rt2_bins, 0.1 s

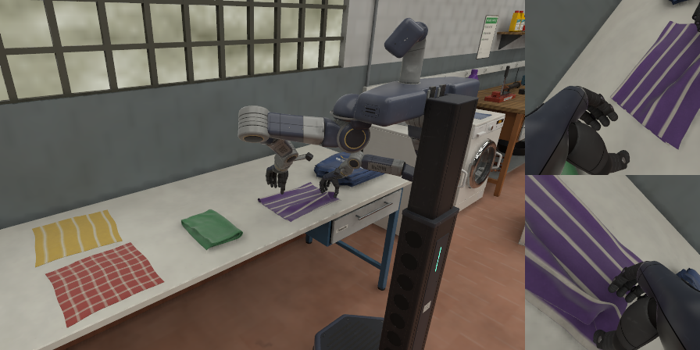R 451 -155 831, 3 0 -100, 99 12 2, 57, tips 15 11 124, 21 82 125, 4 84 125, -13 82 121, -27 85 109. L 435 180 963, 3 -1 -100, -91 42 -3, 44, tips 15 -17 124, 21 -76 125, 4 -76 125, -12 -77 122, -28 -78 109. Base. Camera -591 1082 1611, 72 -57 -40, -62 -79 0

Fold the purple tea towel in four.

0 129 128 139 128 128 134 121 128 132 128 128 127 128 128 129 128 128 127 128 128 127 128 128 128 128 128 128 128 137 128 128 128 128 128 128 128 128 128 128 128 128 128 128 128 128 128 128
